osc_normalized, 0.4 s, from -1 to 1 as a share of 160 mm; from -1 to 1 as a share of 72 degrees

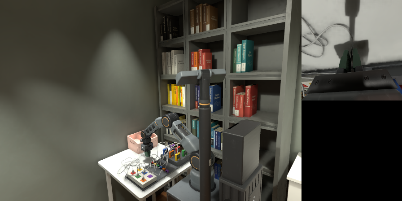R 599 -23 43, 0 0 -100, -1 -100 0, 10. Base. Camera -460 832 762, 74 -65 -18, -67 -74 -6

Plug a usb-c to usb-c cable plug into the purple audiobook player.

[-0.207, 0.016, -0.024, 0.000, -0.200, -0.001, 1.00, 0.000, 0.000, 0.000]
